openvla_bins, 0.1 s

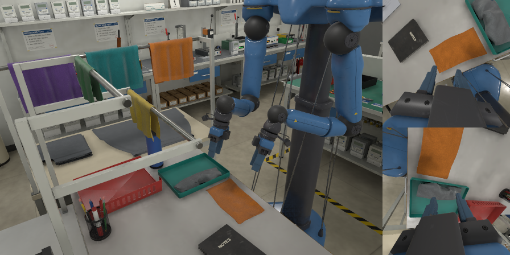R 102 110 1222, -18 93 33, -53 19 -83, 47. L 258 154 1123, -34 91 24, 10 -22 97, 46. Base. Camera 834, -5 -89 -45

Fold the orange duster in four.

128 130 129 128 128 128 127 128 129 129 128 128 128 124 128 128 128
